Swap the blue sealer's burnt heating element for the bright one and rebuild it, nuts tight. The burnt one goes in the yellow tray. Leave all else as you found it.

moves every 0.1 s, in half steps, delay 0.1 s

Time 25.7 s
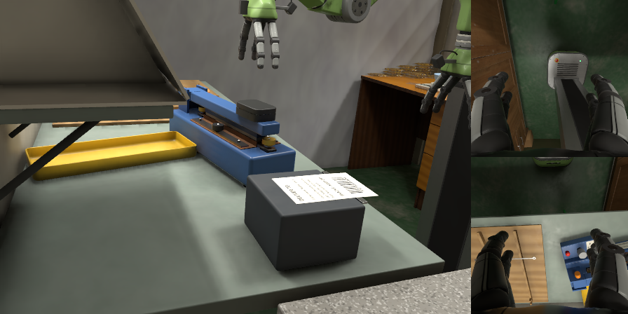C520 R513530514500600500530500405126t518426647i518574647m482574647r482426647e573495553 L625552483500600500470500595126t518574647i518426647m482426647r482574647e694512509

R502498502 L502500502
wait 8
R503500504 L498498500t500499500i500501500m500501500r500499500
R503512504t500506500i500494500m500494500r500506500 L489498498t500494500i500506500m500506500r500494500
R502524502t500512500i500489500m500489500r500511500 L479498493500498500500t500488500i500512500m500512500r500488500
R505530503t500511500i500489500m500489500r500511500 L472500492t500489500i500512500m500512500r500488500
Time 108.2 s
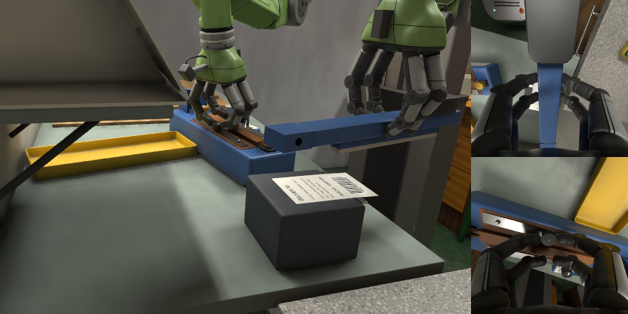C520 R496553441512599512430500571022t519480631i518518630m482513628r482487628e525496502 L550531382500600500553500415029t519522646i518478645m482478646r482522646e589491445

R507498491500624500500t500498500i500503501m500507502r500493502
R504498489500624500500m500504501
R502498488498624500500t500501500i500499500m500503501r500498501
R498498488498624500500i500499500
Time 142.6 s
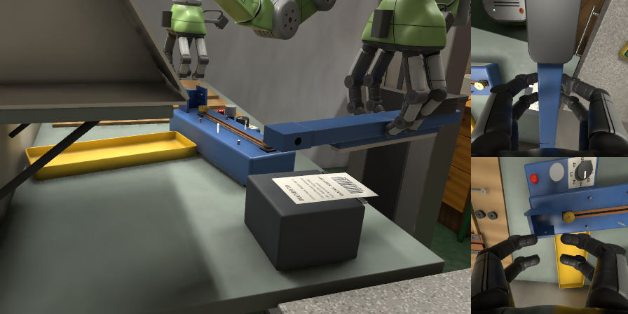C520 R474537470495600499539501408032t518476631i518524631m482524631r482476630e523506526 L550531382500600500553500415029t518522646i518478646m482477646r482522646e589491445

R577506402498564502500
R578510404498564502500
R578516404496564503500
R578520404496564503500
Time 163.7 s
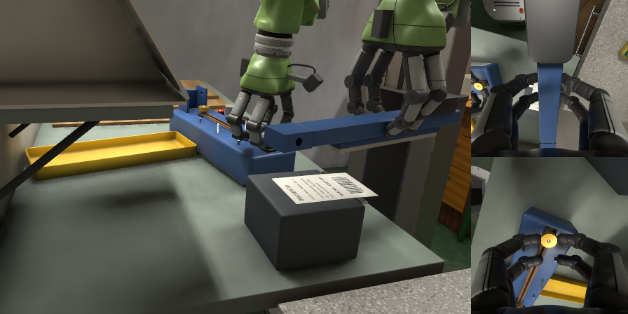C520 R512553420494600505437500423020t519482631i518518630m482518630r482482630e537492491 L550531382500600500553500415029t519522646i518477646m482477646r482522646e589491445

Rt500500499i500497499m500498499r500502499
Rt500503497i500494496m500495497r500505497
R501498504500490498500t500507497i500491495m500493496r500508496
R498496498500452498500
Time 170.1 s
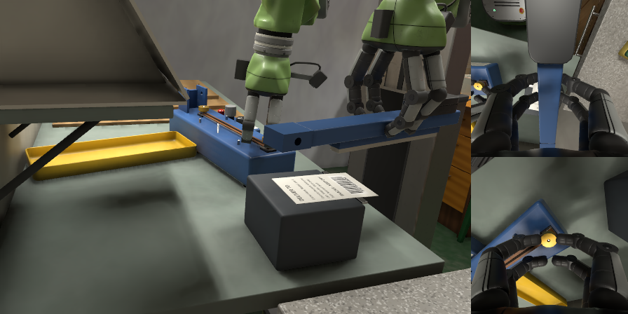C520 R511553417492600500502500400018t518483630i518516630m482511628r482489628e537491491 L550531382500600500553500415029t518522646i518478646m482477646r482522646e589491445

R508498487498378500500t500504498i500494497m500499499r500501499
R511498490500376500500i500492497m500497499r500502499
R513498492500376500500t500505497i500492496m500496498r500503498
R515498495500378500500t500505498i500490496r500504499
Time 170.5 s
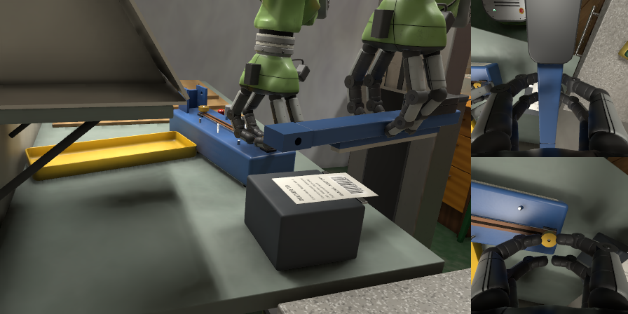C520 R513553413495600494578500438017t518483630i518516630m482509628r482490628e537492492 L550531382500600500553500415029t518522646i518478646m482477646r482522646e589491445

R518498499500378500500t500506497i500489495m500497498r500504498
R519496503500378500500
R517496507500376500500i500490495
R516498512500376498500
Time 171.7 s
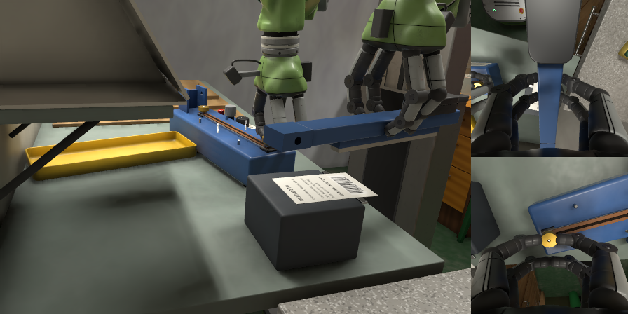C520 R520553419507600503460500592016t518484630i518516630m482507626r482493626e536488491 L550531382500600500553500415029t518522646i518478646m482477646r482522646e589491445

R486498516500378500500
R484498515500376500500
R484496511500382500500
R489496508500420500500
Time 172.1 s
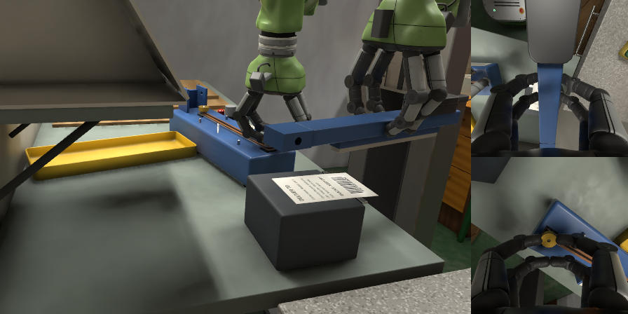C520 R517553421502600508404500528016t518484630i518516630m482507626r482493626e536485491 L550531382500600500553500415029t518522646i518478646m482477646r482522646e589491445

R495492505500462500500
R499480504500488500500
R501470504t500504499i500491496m500500501r500499501
R501470506t500502500i500494498m500503502r500496502
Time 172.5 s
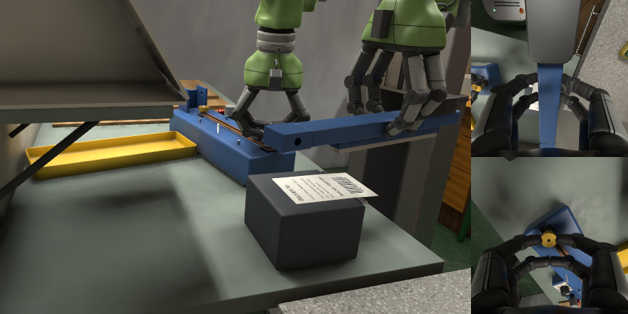C520 R515551421500600508400500501016t518483630i518516630m482507626r482493626e536483491 L550531382500600500553500415029t518522646i518478646m482477646r482522646e589491445

R501476506i500495498m500504502
Ri500496498
R503492504t500503498
hold
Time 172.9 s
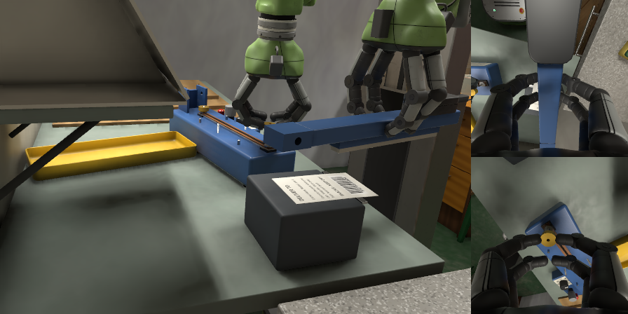C520 R515547421500600508400500501017t518482631i518516630m482510628r482490628e536481491 L550531382500600500553500415029t518522646i518478646m482477646r482522646e589491445

hold
hold
R490492524500510500500
R477488546500524500500
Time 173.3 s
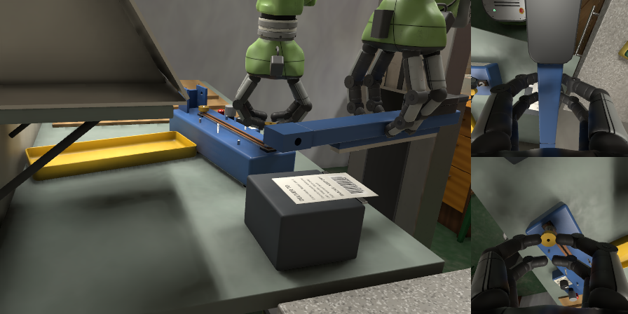C520 R516547422500600508400500502017t518482631i518516630m482511628r482490628e536481491 L550531382500600500553500415029t518522646i518478646m482477646r482522646e589491445

R463484573500542500500i500495498
R454480593500556500500t500504498i500494498m500498500r500501500
R446476606502566500500t500505497i500493497m500497499r500502499
R441474613502570500500i500492496r500503498
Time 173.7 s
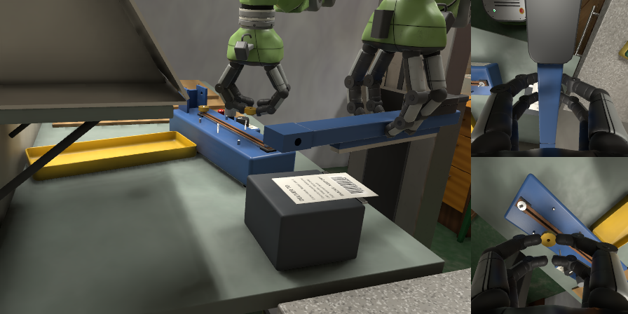C520 R506543440503600506408500539017t518483631i518516630m482510628r482490628e533490507 L550531382500600500553500415029t518522646i518478646m482477646r482522646e589491445

R439474613502572500500t500506497i500491495m500497498r500503498
R440476615504572499500t500507497i500490495m500497498r500503499
R440480615504572499500
R440486615504572499500t500509497i500488496m500496499r500504500
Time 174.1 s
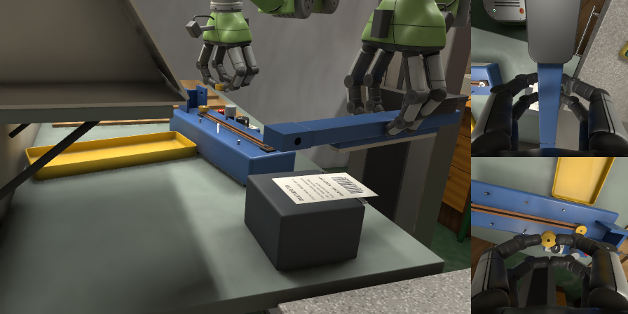C520 R495538460506600504434501575016t518483630i518515630m482507627r482493626e531493519 L550531382500600500553500415029t518522646i518478646m482477646r482522646e589491445

R440492615502572500500i500488495r500504499
R438498617502574500500
R438500619502574500500
R440502617502572498500
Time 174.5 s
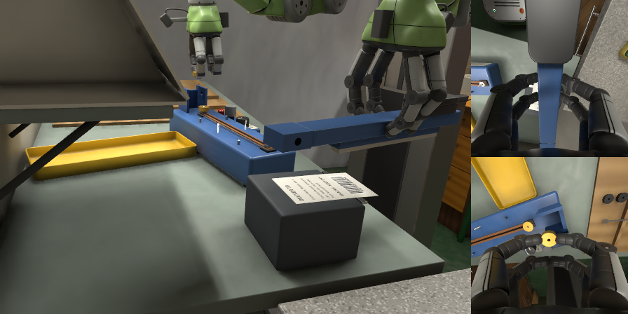C520 R482537483508600500480501598016t518484631i518516631m482506627r482494627e530496534 L550531382500600500553500415029t518522646i518478646m482477646r482522646e589491445

R440508615502572498500t500507496m500498499r500502499
R440518615504572499500i500489495r500501499
R443534611504568499500
R445546608502566500500m500499499
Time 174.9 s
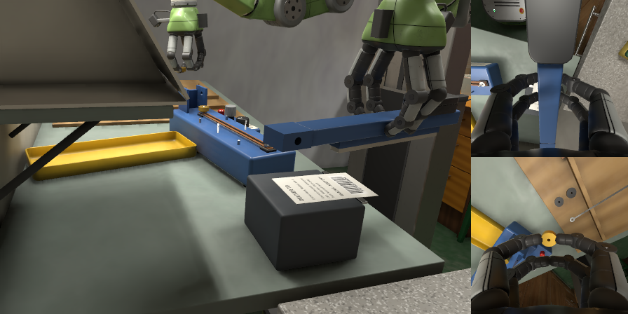C520 R470540506508600497531500595016t518484631i518516631m482506627r482493627e529499544 L550531382500600500553500415029t518522646i518478646m482477646r482522646e589491445

R446552606502566502500
R446554606502566502500
R446554606500566502500m500498499
R448554604500564502500r500502499
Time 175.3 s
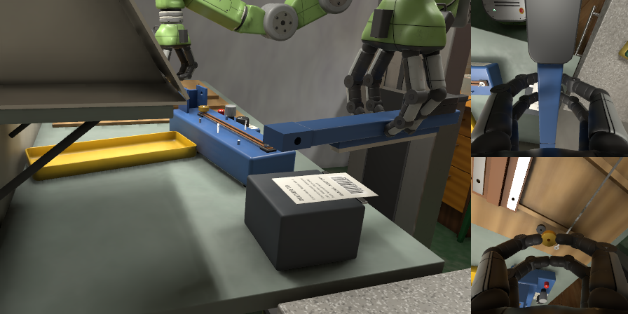C520 R458551527507600494571500571016t518484631i518516631m482507627r482493627e526508551 L550531382500600500553500415029t518522646i518478646m482477646r482522646e589491445

R452550593502558502500i500488494m500497499
R460548579502550502500
R474544553500534502500
R486542529500518502500
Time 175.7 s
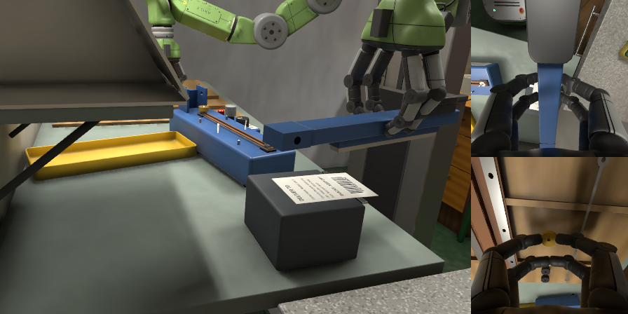C520 R449561545504600492593499538016t518484631i518516631m482506627r482493627e522515557 L550531382500600500553500415029t518522646i518478646m482477646r482522646e589491445

R496534513
R501526506500502502500t500505497i500491496m500499499
R500514502t500502499i500497499m500499500r500501500
R500506500t500499500i500501500m500501500r500499500
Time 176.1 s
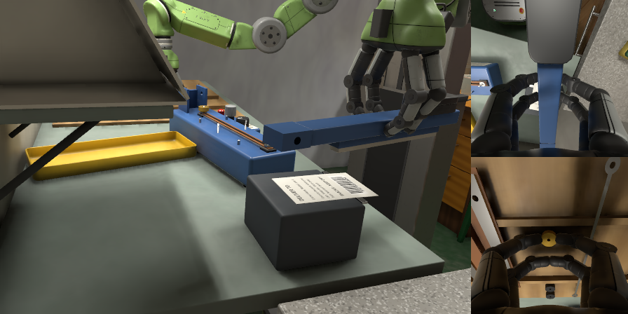C520 R448568547503600492594500533016t518483631i518516631m482506627r482493627e522518558 L550531382500600500553500415029t518522646i518478646m482477646r482522646e589491445

Rt500499500m500501500
R502500502t500498500i500502500m500502500r500498500
Rt500498500m500503500r500497500
Rt500494500i500505500m500508501r500492501
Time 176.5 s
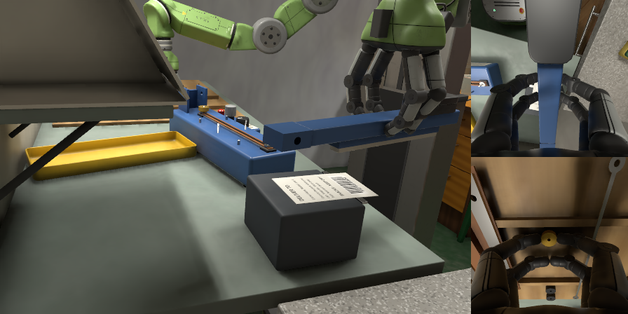C520 R447569547503600492594500533020t518482631i518518631m482508627r482492627e522518558 L550531382500600500553500415029t518522646i518478646m482477646r482522646e589491445

Rt500493499i500506499m500512502r500489502
Rt500494499i500504499m500511502r500490502
R502500500t500498499i500501499m500507502r500493502
Rt500502500i500499500m500504501
